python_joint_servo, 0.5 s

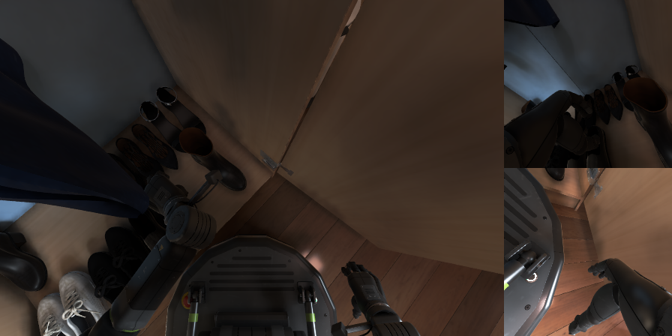R joints -40 10 5 122 0 -35 5, 113 -288 171, -34 -13 -93, 94 1 -34, 96, tips 15 -12 123, 21 104 125, 4 106 125, -13 106 122, -28 102 104. L joints 10 14 -34 124 -50 -95 89, 405 214 281, 20 12 -97, -51 -83 -21, 43, tips 15 -18 125, 23 -76 125, 6 -76 125, -10 -40 66, -21 -39 60. Torso joints 8. Base. Head 0 46. Camera 310 0 873, 24 0 -97, 0 -100 0
right.servo_j([-0.696, 0.177, 0.084, 2.128, -0.005, -0.617, 0.092])
right.gripper.move(0.096)
right.move_thumb(0.015, -0.012, 0.123)
right.move_index(0.021, 0.104, 0.125)
right.move_middle(0.004, 0.106, 0.125)
right.move_ring(-0.013, 0.106, 0.122)
right.move_little(-0.028, 0.102, 0.104)
left.servo_j([0.180, 0.246, -0.595, 2.171, -0.868, -1.661, 1.560])
left.gripper.move(0.043)
left.move_thumb(0.015, -0.018, 0.125)
left.move_index(0.023, -0.076, 0.125)
left.move_middle(0.006, -0.076, 0.125)
left.move_ring(-0.010, -0.040, 0.066)
left.move_little(-0.021, -0.039, 0.060)
torso.move(0.008)
base.move(0.000, 0.000, 0.000)
head.move(-0.002, 0.804)

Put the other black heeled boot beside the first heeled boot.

right.servo_j([-0.696, 0.176, 0.084, 2.128, -0.007, -0.617, 0.092])
right.move_thumb(0.016, -0.012, 0.123)
right.move_index(0.021, 0.105, 0.125)
right.move_little(-0.028, 0.104, 0.102)
left.servo_j([0.178, 0.247, -0.595, 2.172, -0.867, -1.660, 1.561])
left.gripper.move(0.044)
left.move_little(-0.021, -0.039, 0.059)
base.move(0.013, -0.022, -0.147)
